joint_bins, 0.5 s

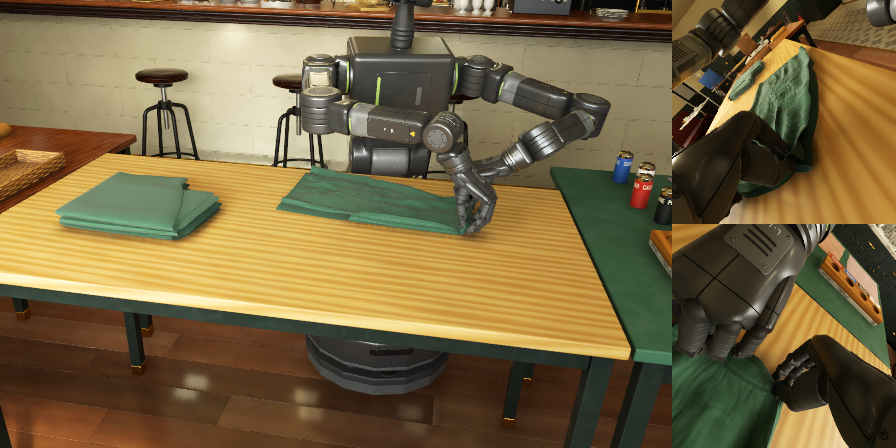R joints 98 7 -87 62 96 -63 -22, 589 77 801, -4 -13 -99, 25 96 -14, 1, tips 16 35 125, 24 52 126, 3 51 126, -12 47 122, -28 49 109. L joints 88 47 -81 95 126 -66 -69, 470 105 804, -5 -23 -97, 25 94 -24, 0, tips 15 -37 125, 22 -49 125, 5 -50 125, -13 -47 122, -28 -49 109. Torso joints 158. Base. Camera 1734 -326 1339, -90 9 -42, 8 100 2

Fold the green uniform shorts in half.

132 145 139 150 131 128 133 0 128 128 128 128 128 128 128 128 128 128 128 128 128 128 128 146 123 127 138 119 123 154 0 128 128 128 128 128 128 128 128 128 128 128 128 128 128 128 129 128 128 128
